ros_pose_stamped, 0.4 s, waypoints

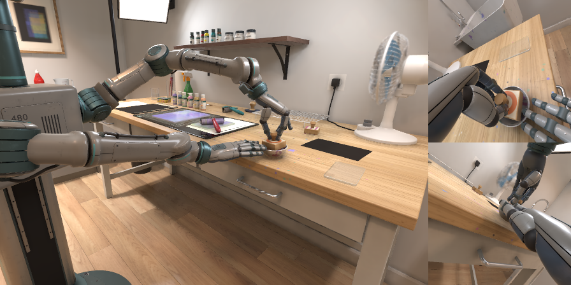R 593 310 82, 34 47 -81, 60 56 57, 24, tips 56 104 74, 27 140 92, 6 145 102, -18 141 93, -40 120 81. L 675 385 179, -1 0 -100, -97 -26 1, 3, tips 16 -37 121, 23 -60 122, 4 -50 122, -12 -53 119, -28 -100 99. Camera 828 -315 383, -44 84 -31, 89 46 1
right_pose: {position: {x: 0.5929, y: 0.3100, z: 0.0816}, orientation: {x: 0.363, y: 0.881, z: 0.297, w: 0.069}}
right_gripper: {position: 0.0236}
right_thumb: {thumb_x: 0.0559, thumb_y: 0.1039, thumb_z: 0.0741}
right_index: {index_x: 0.0272, index_y: 0.1398, index_z: 0.0920}
right_middle: {middle_x: 0.0060, middle_y: 0.1453, middle_z: 0.1016}
right_ring: {ring_x: -0.0178, ring_y: 0.1414, ring_z: 0.0927}
right_little: {little_x: -0.0399, little_y: 0.1203, little_z: 0.0811}
left_pose: {position: {x: 0.6754, y: 0.3853, z: 0.1788}, orientation: {x: 0.794, y: -0.608, z: -0.005, w: 0.002}}
left_gripper: {position: 0.0027}
left_thumb: {thumb_x: 0.0157, thumb_y: -0.0373, thumb_z: 0.1209}
left_index: {index_x: 0.0230, index_y: -0.0602, index_z: 0.1222}
left_middle: {middle_x: 0.0044, middle_y: -0.0499, middle_z: 0.1218}
left_ring: {ring_x: -0.0122, ring_y: -0.0534, ring_z: 0.1194}
left_little: {little_x: -0.0280, little_y: -0.0995, little_z: 0.0991}

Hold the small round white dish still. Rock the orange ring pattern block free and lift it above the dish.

right_pose: {position: {x: 0.5932, y: 0.3096, z: 0.0785}, orientation: {x: 0.365, y: 0.882, z: 0.291, w: 0.065}}
right_gripper: {position: 0.0229}
right_thumb: {thumb_x: 0.0567, thumb_y: 0.1040, thumb_z: 0.0744}
right_index: {index_x: 0.0272, index_y: 0.1398, index_z: 0.0921}
right_middle: {middle_x: 0.0038, middle_y: 0.1443, middle_z: 0.1028}
right_ring: {ring_x: -0.0176, ring_y: 0.1415, ring_z: 0.0925}
right_little: {little_x: -0.0400, little_y: 0.1204, little_z: 0.0811}
left_pose: {position: {x: 0.6748, y: 0.3853, z: 0.1822}, orientation: {x: 0.794, y: -0.608, z: -0.005, w: 0.001}}
left_gripper: {position: 0.0000}
left_thumb: {thumb_x: 0.0189, thumb_y: -0.0661, thumb_z: 0.1048}
left_index: {index_x: 0.0199, index_y: -0.0360, index_z: 0.1120}
left_middle: {middle_x: 0.0044, middle_y: -0.0507, middle_z: 0.1225}
left_ring: {ring_x: -0.0125, ring_y: -0.0531, ring_z: 0.1197}
left_little: {little_x: -0.0279, little_y: -0.0993, little_z: 0.0993}
